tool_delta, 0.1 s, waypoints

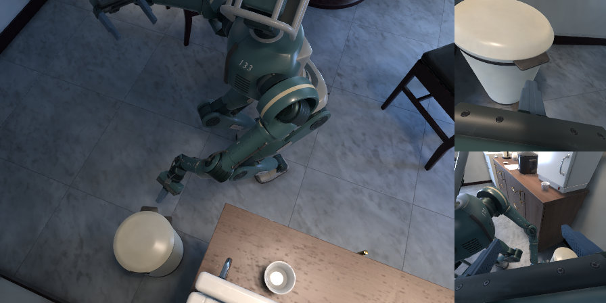R -245 646 660, 60 40 -69, -66 -23 -71, 110. L -292 1359 379, -55 56 -61, -75 -1 66, 0. Camera 1707, 0 91 41, 100 0 0

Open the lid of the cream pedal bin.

R500500500 L502498534497500502500
